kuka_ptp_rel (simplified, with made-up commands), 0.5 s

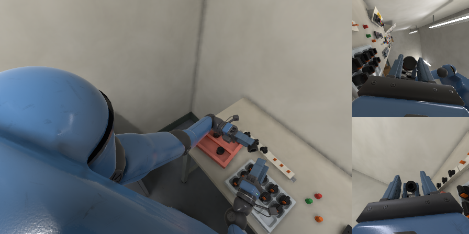R joints -35 -18 99 -127 -40 7, 483 -72 966, 96 5 26, 25 -46 -85, 52. L joints 0 33 31 101 -105 138, 548 2 959, -16 -95 27, -28 31 91, 38. Torso joints 686. Base. Camera 89 46 1603, 47 37 -80, 62 -78 0

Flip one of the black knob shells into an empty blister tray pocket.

R: PTP_REL {A1 -0.28, A2 4.33, A3 -4.77, A4 -2.60, A5 -1.86, A6 3.43}
L: PTP_REL {A1 -3.32, A2 -5.42, A3 8.75, A4 4.35, A5 3.39, A6 4.94}
L: GRIP(32.3)
